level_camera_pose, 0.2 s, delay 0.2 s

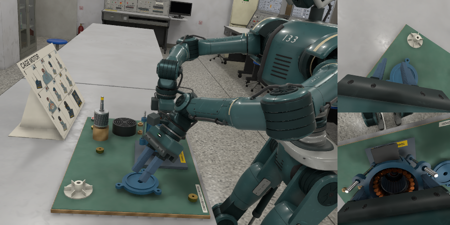R 29 437 995, 1 100 0, 10 0 -99, 104. L -22 445 739, -51 81 -27, -47 0 88, 39. Base. Camera 540, 4 35 94, 99 -11 0
R507609499501600500510500401104 L495611435449581473453500588039 B500500500

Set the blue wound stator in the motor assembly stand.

R507610499502600500510500401110
